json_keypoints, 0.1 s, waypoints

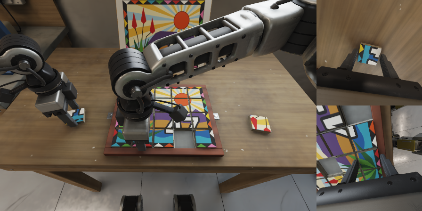R 283 38 36, -1 0 -100, -100 2 1, 56. L 366 259 21, 0 0 -100, 97 24 0, 58. Base. Head -1 53. Camera 114 -1 390, 61 -1 -80, -2 -100 0
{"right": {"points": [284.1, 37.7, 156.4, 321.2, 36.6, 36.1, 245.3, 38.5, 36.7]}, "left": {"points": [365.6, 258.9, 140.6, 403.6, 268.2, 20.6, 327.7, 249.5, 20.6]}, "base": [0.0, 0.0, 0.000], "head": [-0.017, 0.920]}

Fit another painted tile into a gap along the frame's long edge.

{"right": {"points": [284.5, 37.8, 156.1, 329.2, 36.3, 35.7, 237.6, 38.5, 36.5]}, "left": {"points": [365.7, 258.8, 140.1, 396.2, 266.1, 20.1, 335.2, 251.3, 20.1]}, "base": [-0.4, 0.0, 0.000], "head": [-0.016, 0.915]}
